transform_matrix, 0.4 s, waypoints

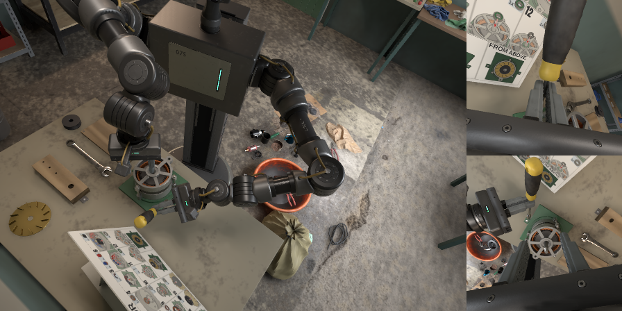R 539 -10 337, 0 0 -100, 43 -91 0, 46. L 564 37 152, 40 -82 -41, -62 -57 53, 6. Base. Camera 858 215 973, -58 -1 -81, -27 95 18
right matrix: 0.905 0.425 -0.001 0.539 0.425 -0.905 -0.001 -0.010 -0.001 0.001 -1.000 0.337; gripper: 0.046
left matrix: 0.671 -0.623 0.402 0.564 -0.040 -0.573 -0.819 0.037 0.741 0.533 -0.409 0.152; gripper: 0.006
base: 0.000 0.000 0.000

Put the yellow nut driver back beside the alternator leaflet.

right matrix: 0.905 0.425 -0.004 0.538 0.425 -0.905 -0.004 -0.011 -0.005 0.002 -1.000 0.361
left matrix: 0.944 -0.078 0.320 0.582 0.149 -0.767 -0.625 0.074 0.294 0.637 -0.712 0.118; gripper: 0.000
